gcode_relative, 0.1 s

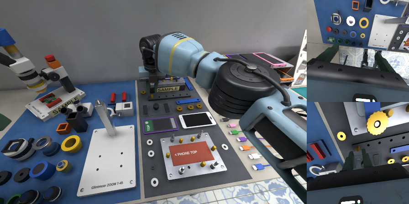R 660 -8 55, 0 1 -100, 11 -99 -1, 25. L 335 300 264, 1 1 -100, 0 -100 -1, 110. Base. Camera 223 -2 414, 71 -2 -71, -3 -100 0

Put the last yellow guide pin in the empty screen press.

T1 G91 G1 X0.9 Y0.0 Z-3.1
